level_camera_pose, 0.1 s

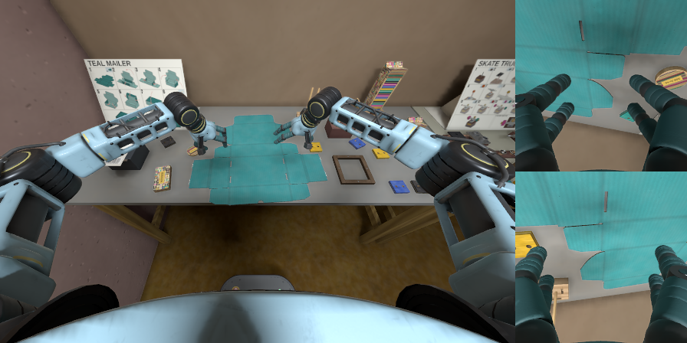R 138 474 499, -20 91 36, -98 -17 -10, 112, tips 19 -66 131, 19 66 131, -19 66 131, -19 -66 131. L -167 474 477, 14 91 38, -99 17 -3, 62, tips 19 38 131, 19 -40 132, -19 -40 132, -19 40 132. Base. Head 0 54. Camera 1406, 0 81 58, 100 0 0
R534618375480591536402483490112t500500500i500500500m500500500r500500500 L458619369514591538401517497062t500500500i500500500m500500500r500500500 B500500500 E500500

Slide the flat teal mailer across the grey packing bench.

R534625379481591536402483490112 L456625374514591538401517497053t500495500i500504500m500504500r500496500
